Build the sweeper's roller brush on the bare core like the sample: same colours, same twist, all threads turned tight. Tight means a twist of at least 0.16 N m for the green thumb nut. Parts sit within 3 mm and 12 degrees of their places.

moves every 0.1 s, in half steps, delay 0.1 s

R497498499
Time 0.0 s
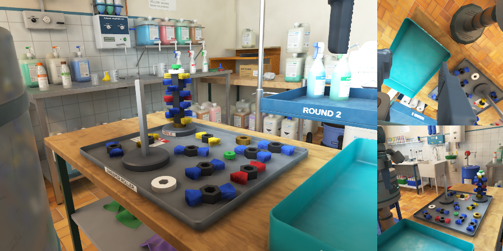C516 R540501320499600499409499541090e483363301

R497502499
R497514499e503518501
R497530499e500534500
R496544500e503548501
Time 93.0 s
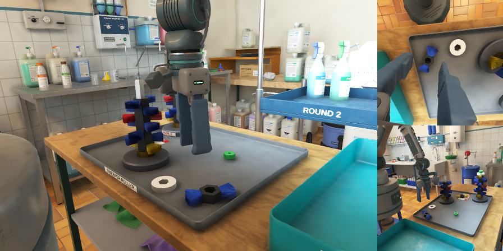C516 R498547372499600500467500594058e472397338

R527520491501512498500
R511506497
R500500498
hold
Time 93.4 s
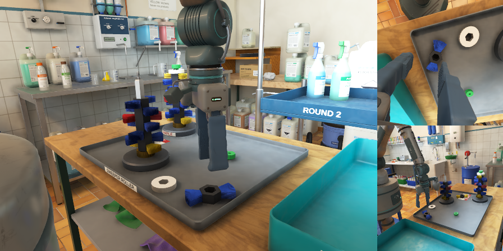C516 R505552370499600500478500597058e479402339

hold
hold
hold
R496496501
R495496503500502500500
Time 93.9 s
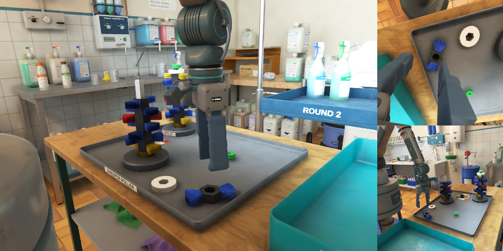C516 R506552370500600500477500597058e479401339

R496498501
hold
hold
R498518502500498500497
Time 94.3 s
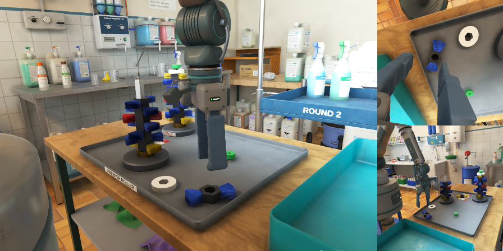C516 R505552371500600500478500598058e478402339

R496542507
R495562511
R497566512
R497556505
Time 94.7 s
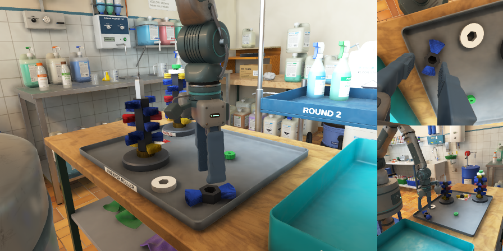C516 R505562372499600500477500597055e481407344

R498542500
R499530498
R499522498
R498512500
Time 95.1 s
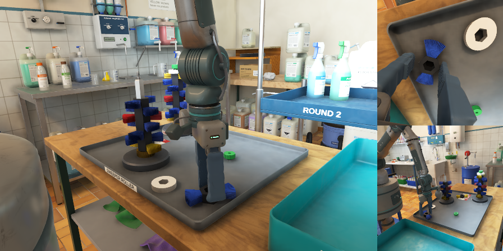C516 R505571373500600500477500597055e485415349

hold
hold
hold
R498496500500500500460
R498498500500500500460
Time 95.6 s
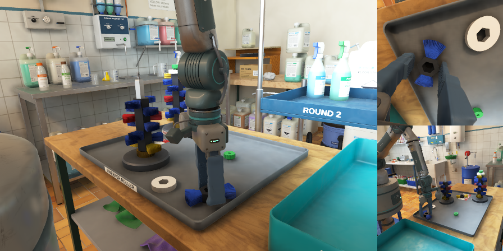C516 R505572373500600500477500597055e485417349

R498498500500500498460
R499498498500500498460
R498496500500500500490
R498496500500500500490
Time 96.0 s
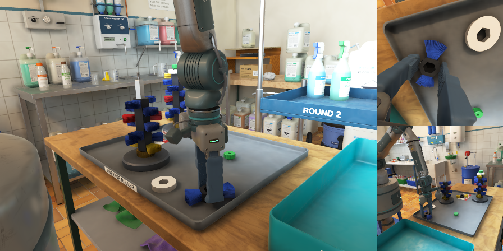C516 R505572373500600500477500597045e485417350

R498484500500500500490
R499462498
R493438503
R485424511
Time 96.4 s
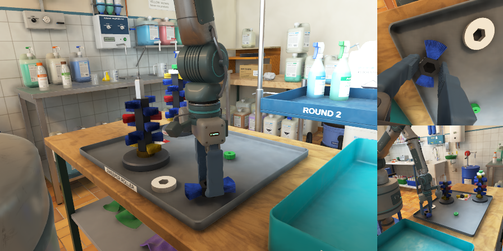C516 R505567373500600500477500597045e484414348

R474416525
R463412537
R457410543
R454410547
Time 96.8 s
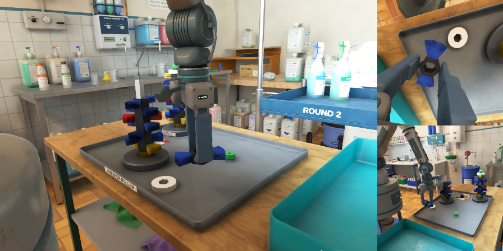C516 R499550379500600500477500597045e475402343

R454412547
R454412549
R452412548
R451414550
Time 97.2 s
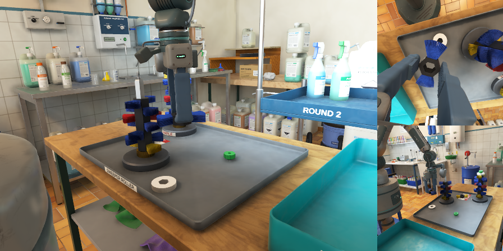C516 R490532389501600500477501597045e463393338

R449416552
R446420555
R444426557501498502500
R442432563
